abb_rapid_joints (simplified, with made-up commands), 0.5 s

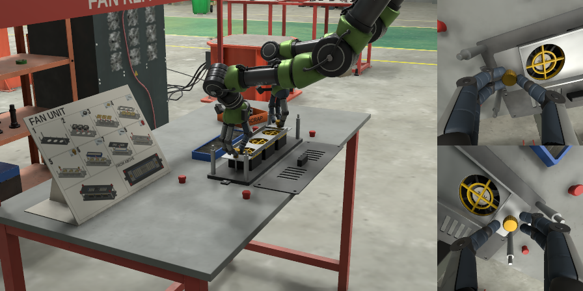R joints 0 29 49 29 -105 47, 581 -173 86, 1 0 -100, 69 -73 1, 32, tips 0 -25 145, 12 24 146, -12 24 147. L joints 2 24 56 36 -97 66, 580 170 84, 1 0 -100, -37 -93 0, 15, tips 0 17 144, 12 -16 146, -12 -14 145. Torso joints 836. Base. Camera -132 1615 647, 45 -83 -32, -88 -47 -1
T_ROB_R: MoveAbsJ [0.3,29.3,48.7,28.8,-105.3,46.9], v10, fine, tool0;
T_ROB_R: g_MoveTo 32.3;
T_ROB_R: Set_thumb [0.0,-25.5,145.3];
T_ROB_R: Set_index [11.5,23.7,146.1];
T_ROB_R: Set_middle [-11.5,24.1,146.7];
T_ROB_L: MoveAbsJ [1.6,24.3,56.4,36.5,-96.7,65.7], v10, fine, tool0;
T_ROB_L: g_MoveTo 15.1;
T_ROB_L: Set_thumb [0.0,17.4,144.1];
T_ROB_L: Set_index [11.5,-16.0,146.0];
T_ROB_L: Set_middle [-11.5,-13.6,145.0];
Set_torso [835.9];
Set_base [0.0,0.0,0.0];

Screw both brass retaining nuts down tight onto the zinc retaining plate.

T_ROB_R: MoveAbsJ [-7.0,35.8,37.4,-8.5,-112.1,-13.1], v300, fine, tool0;
T_ROB_R: g_MoveTo 32.6;
T_ROB_R: Set_thumb [0.0,-26.4,145.2];
T_ROB_R: Set_index [11.5,24.7,146.1];
T_ROB_R: Set_middle [-11.5,24.0,146.7];
T_ROB_L: MoveAbsJ [-3.3,35.0,38.9,12.6,-111.7,19.2], v200, fine, tool0;
T_ROB_L: g_MoveTo 0.1;
T_ROB_L: Set_thumb [0.0,-5.5,133.1];
T_ROB_L: Set_index [11.5,4.1,136.8];
T_ROB_L: Set_middle [-11.5,2.5,138.0];
Set_base [0.1,0.0,0.0];
